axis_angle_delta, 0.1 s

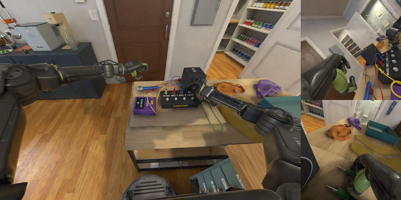R 596 -482 12, 37 -2 -93, -4 -100 0, 15, tips 17 25 106, 17 68 108, 6 43 74, -10 40 66, -21 39 60. L 658 -12 239, 35 -51 -79, -37 69 -62, 14, tips 17 -27 106, 17 -68 108, 7 -44 74, -10 -40 66, -21 -39 60. Base. Camera 104 -8 577, 70 -6 -72, -8 -100 0

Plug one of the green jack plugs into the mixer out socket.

right position: 0.0 0.0 -0.1; rotation: 0.26 0.95 0.15 0.1; gripper: 1.5; thumb: 0.0 0.1 0.0; index: 0.0 0.0 0.0; middle: 0.0 0.0 0.0; ring: 0.0 0.0 0.0; little: 0.0 0.0 0.0
left position: 0.0 0.0 0.0; gripper: 1.5; thumb: 0.0 0.1 0.0; index: 0.0 0.0 0.0; middle: 0.0 0.0 0.0; ring: 0.0 0.0 -0.1; little: 0.0 0.0 -0.1
base: 0.0 0.0 0.0
